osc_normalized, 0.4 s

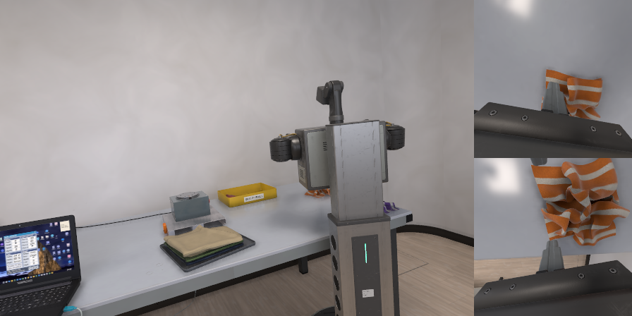R 657 -168 70, 5 9 -99, 83 55 9, 0. L 593 -50 70, 8 -2 -100, 88 48 6, 0. Base. Camera -1222 456 545, 99 1 -12, 0 -99 -11

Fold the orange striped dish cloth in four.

[0.025, 0.011, -0.233, 0.049, -0.072, -0.001, 0.99, 0.011, -0.005, -0.233, 0.000, 0.000, 0.000, 0.99, 0.000, 0.000, 0.000]
